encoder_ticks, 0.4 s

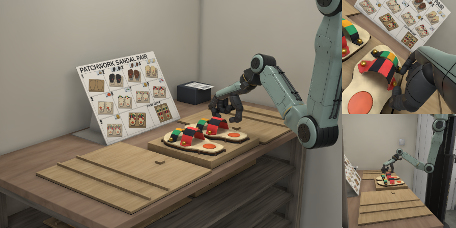R joints 65 1 119 17 -85 -24, 351 -389 69, 3 -2 -100, 80 -60 4, 20, tips 22 29 129, 23 84 130, 8 52 89, -13 49 79. Torso joints 684. Base. Camera 492 1506 673, 3 -96 -29, -100 -3 1
2782,2063,3406,2241,1080,1780,20,22,29,129,23,84,130,8,52,89,-13,49,79,684,0,0,2048

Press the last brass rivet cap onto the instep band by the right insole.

2786,2094,3456,2243,1001,1801,40,18,16,142,19,97,144,7,52,89,-13,49,78,684,0,0,2048
